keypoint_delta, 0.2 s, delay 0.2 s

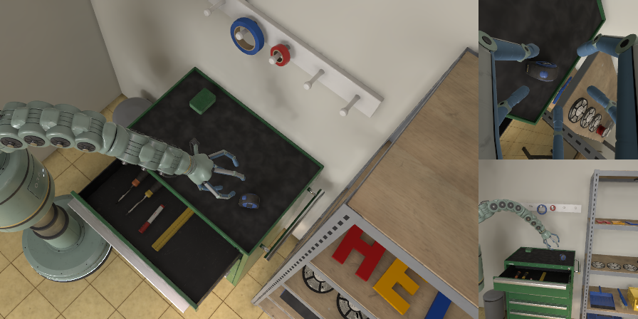R 60 1369 518, 66 74 8, 54 -40 -74, 88, tips 0 -50 191, 48 -15 191, 29 40 191, -30 41 191, -48 -16 191. Camera 2495, 6 92 39, 100 -7 0

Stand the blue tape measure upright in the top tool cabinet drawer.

R530560486492518465501491477t500500500i500500500m500500500r500500500l500500500
